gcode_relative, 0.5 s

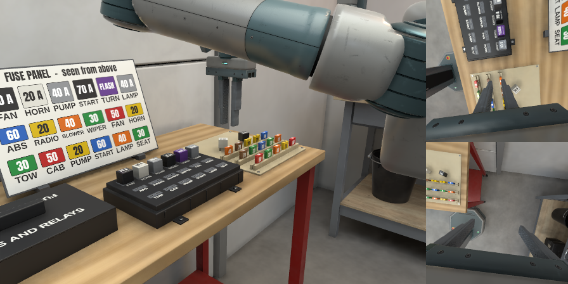R 412 -441 1155, 0 0 -100, 0 -100 0, 128. L 519 57 984, 0 1 -100, 100 3 0, 24. Base. Camera -34 766 1212, 62 -72 -31, -76 -65 1

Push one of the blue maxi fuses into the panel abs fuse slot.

T2 G91 G1 X-24.3 Y-82.3 Z-33.8 A-0.2 B-0.2 C0.5 S24.5
